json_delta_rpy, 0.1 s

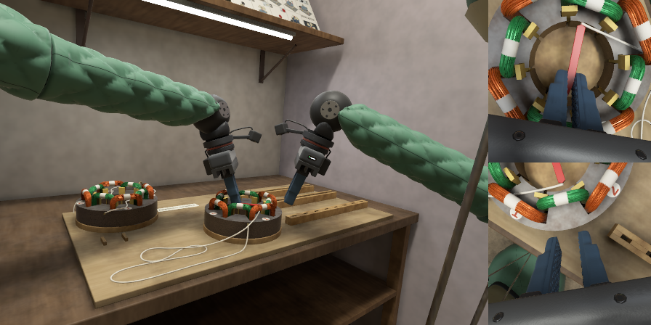R 542 26 938, 19 28 -94, 83 -55 1, 20. L 609 130 917, -15 -29 -95, -88 47 0, 7. Base. Camera -12 406 1115, 89 -42 -15, -42 -91 6

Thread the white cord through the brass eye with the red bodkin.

{"right": {"position": {"x": 4.9, "y": -3.3, "z": -0.3}, "rotation": {"roll": 0.0, "pitch": 0.0, "yaw": 3.3}}, "left": {"position": {"x": -1.0, "y": 0.3, "z": 0.2}, "rotation": {"roll": 0.0, "pitch": 0.1, "yaw": 4.1}, "grip": 0.00}}
